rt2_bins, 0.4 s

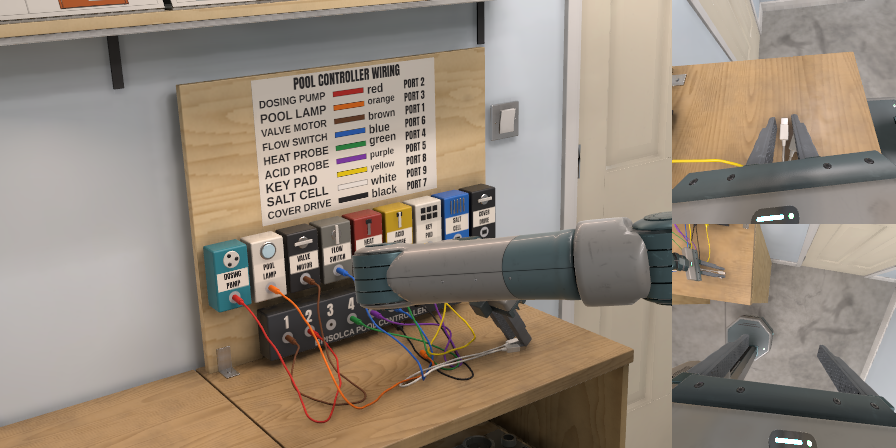R 424 -378 560, 0 0 -100, 0 -100 0, 128. L 611 12 18, 6 -57 -82, -99 -10 0, 28. Base. Camera -643 1184 783, 82 -49 -29, -53 -85 -5

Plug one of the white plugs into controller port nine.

0 128 128 128 128 128 128 0 128 135 128 128 128 128 199 128 128 128
